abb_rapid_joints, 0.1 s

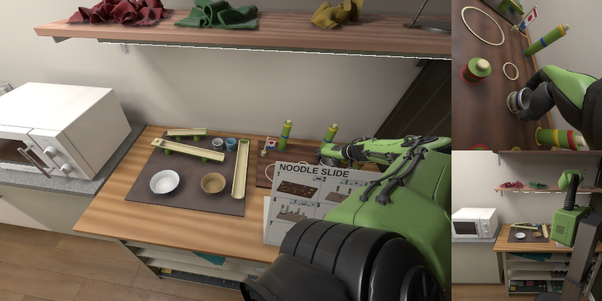R joints -49 80 49 26 70, 253 -757 59, 0 -31 -95, 100 -1 0, 50, tips 15 14 124, 23 78 125, 7 79 125, -10 43 55. Torso joints 765. Base. Head -40 45. Camera 113 -53 693, 54 -45 -70, -64 -77 0
MoveAbsJ [-49.1,80.5,49.3,25.6,69.6], vmax, fine, tool0;
g_MoveTo 50.3;
Set_thumb [14.8,13.5,124.5];
Set_index [23.2,78.4,125.5];
Set_middle [7.1,79.2,125.3];
Set_ring [-9.9,42.9,55.3];
Set_torso [764.8];
Set_base [0.0,0.0,0.0];
Set_head [-39.9,44.8];

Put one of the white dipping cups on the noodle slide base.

MoveAbsJ [-48.8,80.6,47.3,29.8,67.0], vmax, fine, tool0;
g_MoveTo 63.7;
Set_thumb [14.8,4.5,124.5];
Set_index [23.2,88.4,125.5];
Set_middle [7.1,88.2,125.3];
Set_ring [-9.9,40.9,60.2];
